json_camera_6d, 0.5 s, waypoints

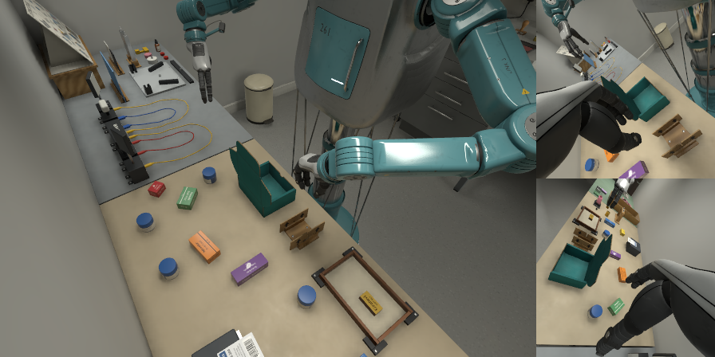R -195 -292 940, 0 67 75, 15 74 -66, 96, tips 15 -12 123, 21 106 124, 4 106 125. L 108 24 724, 0 66 75, 56 62 -55, 26, tips 15 -26 124, 21 -67 126, 4 -67 125. Base. Camera 835, 0 -67 -74
{"right": {"position": [-0.195, -0.292, 0.940], "rotation": [0.988, -0.116, 0.101, 0.154, 0.737, -0.659], "gripper": 0.096, "thumb": [0.015, -0.012, 0.123], "index": [0.021, 0.106, 0.124], "middle": [0.004, 0.106, 0.125]}, "left": {"position": [0.108, 0.024, 0.724], "rotation": [0.827, -0.422, 0.372, 0.563, 0.617, -0.550], "gripper": 0.026, "thumb": [0.015, -0.026, 0.124], "index": [0.021, -0.067, 0.126], "middle": [0.004, -0.067, 0.125]}, "base": [0.000, 0.000, 0.000]}

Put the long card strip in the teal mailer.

{"right": {"position": [-0.196, -0.211, 1.031], "rotation": [0.988, -0.115, 0.102, 0.154, 0.736, -0.659], "gripper": 0.096, "thumb": [0.015, -0.012, 0.123], "index": [0.021, 0.106, 0.124], "middle": [0.004, 0.106, 0.125]}, "left": {"position": [0.107, 0.106, 0.815], "rotation": [0.827, -0.421, 0.374, 0.563, 0.617, -0.550], "gripper": 0.026, "thumb": [0.015, -0.026, 0.125], "index": [0.021, -0.067, 0.126], "middle": [0.004, -0.067, 0.125]}, "base": [0.000, 0.000, 0.000]}
